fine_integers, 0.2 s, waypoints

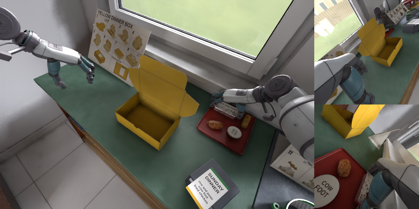R 1017 -256 803, 22 -8 -97, 34 94 0, 111, tips 21 -8 153, 30 125 155, 6 121 154. L 843 383 946, 0 0 -100, -66 75 0, 77, tips 21 -9 153, 30 -106 155, 5 -106 154. Base. Camera 487 -17 1347, 64 12 -76, 26 -97 6
101728,-25649,80264,4973,28668,-599,11058,2129,-796,15317,2962,12470,15480,581,12134,15433,84275,38274,94609,-11061,29382,-53,7665,2088,-924,15323,2985,-10647,15454,539,-10612,15429,0,0,0

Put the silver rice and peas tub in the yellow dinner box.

101750,-25606,80528,4923,28710,-698,8765,2135,1152,15526,2950,11184,15649,581,11572,15432,84312,38278,94573,-11063,29386,-51,7774,2097,-937,15326,3007,-10678,15433,548,-10656,15422,23,-4,5
